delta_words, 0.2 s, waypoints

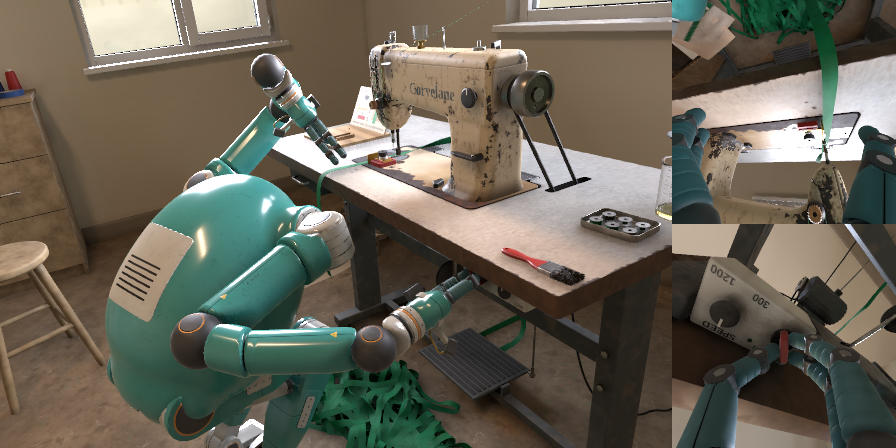R 193 470 787, 80 -13 58, -38 64 67, 7, tips 0 -13 144, 12 12 147, -12 10 146. L -40 313 1173, 53 84 8, -16 1 99, 126, tips 0 89 137, 12 -88 138, -12 -88 138. Base. Camera 1150, -4 40 92, 99 11 0

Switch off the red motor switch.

R left 1 near 1 tipaway 0 open 6t500495500i500503500m500503500 L right 0i500500500m500500500 B500500500
